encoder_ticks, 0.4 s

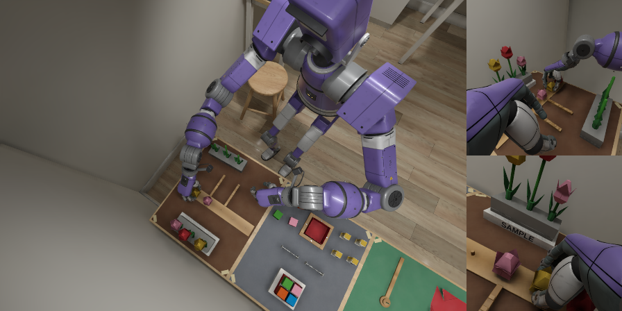R joints 74 17 -46 67 40 -56 21, 651 -59 30, -4 18 -98, 97 24 0, 28, tips 15 23 125, 24 66 126, 6 66 126, -10 40 67. L joints 50 52 -23 123 71 -67 32, 446 124 167, -18 -47 -87, -93 36 0, 18, tips 15 -24 125, 15 -70 126, 7 -44 75, -10 -41 66. Torso joints 424. Base. Camera 601 190 998, -19 -26 -95, -74 67 -4
2890,2246,1527,2808,2505,1406,2284,28,15,23,125,24,66,126,6,66,126,-10,40,67,2615,2635,1788,3446,2859,1287,2411,18,15,-24,125,15,-70,126,7,-44,75,-10,-41,66,424,0,0,2048

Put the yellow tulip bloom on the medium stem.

2883,2272,1531,2903,2468,1358,2338,12,15,31,123,23,62,125,6,62,124,-10,40,64,2615,2635,1788,3447,2859,1287,2412,18,15,-23,125,15,-70,125,7,-43,75,-10,-41,66,424,0,0,2048
